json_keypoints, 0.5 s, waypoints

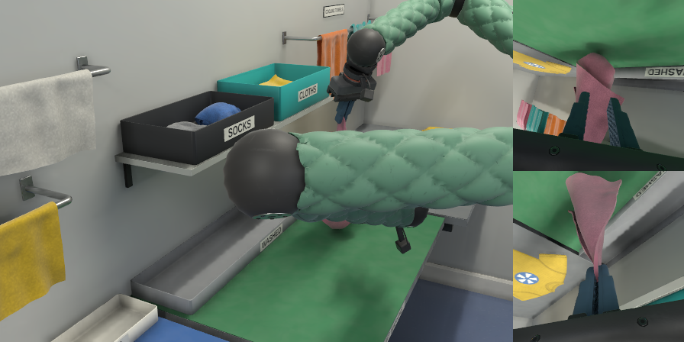R 662 -134 338, 34 -25 -90, 59 81 0, 3. L 543 -3 142, 59 -66 -47, 74 67 0, 24. Base. Camera 206 1148 684, 46 -82 -34, -88 -48 -1
{"right": {"points": [620.8, -103.7, 446.3, 655.4, -143.0, 337.8, 668.8, -124.7, 337.8]}, "left": {"points": [471.4, 75.7, 197.8, 559.0, 11.8, 141.8, 526.1, -17.8, 141.8]}, "base": [0.0, 0.0, 0.000]}

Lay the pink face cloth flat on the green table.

{"right": {"points": [614.0, -117.1, 444.3, 657.0, -147.4, 335.8, 665.7, -125.8, 335.7]}, "left": {"points": [483.6, 87.0, 199.9, 563.1, 13.5, 143.8, 527.1, -12.2, 143.8]}}
